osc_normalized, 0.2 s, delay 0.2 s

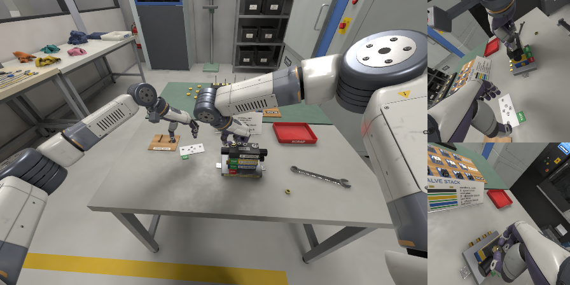R 558 -96 121, -1 0 -100, 37 -93 0, 5, tips 18 32 106, 18 60 108, 7 44 69, -10 41 62, -21 40 56. L 622 94 111, 0 0 -100, -33 94 0, 70, tips 15 -4 125, 21 -90 126, 4 -90 125, -12 -90 122, -27 -91 109. Base. Head -2 43. Camera 132 -3 532, 73 -3 -68, -4 -100 0

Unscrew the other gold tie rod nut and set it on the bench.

[0.005, -0.001, -0.004, 0.009, -0.001, 0.639, 1.00, 0.000, 0.000, 0.000, 0.000, 0.000, 0.000, 0.000, 0.000, -0.006, 0.000, 0.002, -0.017, -0.001, 0.004, -0.007, 0.000, 0.000, 0.000, 0.000, 0.000, 0.000, -0.47, 0.000, 0.000, 0.000, 0.000, 0.000, 0.000, 0.000, 0.000, 0.000, 0.000, 0.000, 0.000, 0.000, 0.000, 0.000, 0.000, 0.000, 0.000, 0.000, 0.000]
